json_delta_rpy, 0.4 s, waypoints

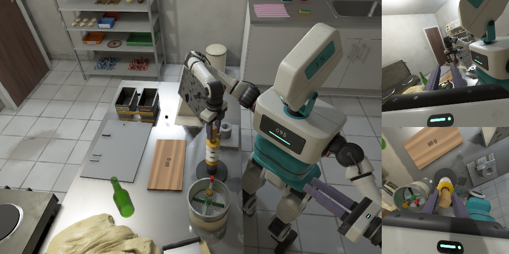R 288 -244 304, 0 0 -100, -99 -11 0, 43. L 361 229 508, -5 -100 -7, -98 6 -18, 32. Base. Camera 895 316 1210, -45 -53 -72, -74 67 -3

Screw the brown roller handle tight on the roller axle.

{"right": {"position": {"x": 0.2, "y": 0.0, "z": -0.7}, "rotation": {"roll": -0.2, "pitch": -0.2, "yaw": 50.3}}, "left": {"rotation": {"roll": 0.0, "pitch": 0.0, "yaw": 0.1}}}
